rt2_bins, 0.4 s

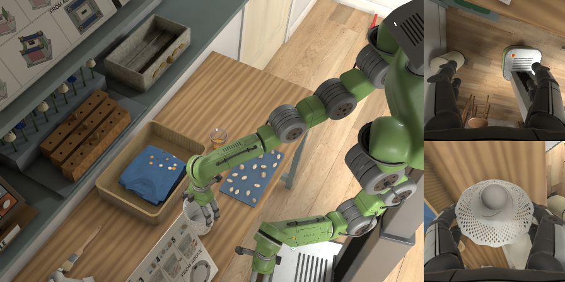R 549 158 123, 0 0 -100, -83 56 0, 115, tips 18 -66 147, 18 65 147, -18 65 147, -18 -64 147. L 295 352 160, 0 0 -100, 0 -100 0, 126, tips 18 74 147, 18 -74 147, -18 -74 147, -18 74 147. Base. Camera 333 990 1606, 14 -60 -78, -97 -26 3

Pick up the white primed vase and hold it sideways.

0 128 128 139 128 128 128 59 128 136 128 128 118 126 128 118 127 128 139 126 128 128 128 128 128 128 0 128 128 128 128 128 128 128 128 128 128 128 128 128 128 128
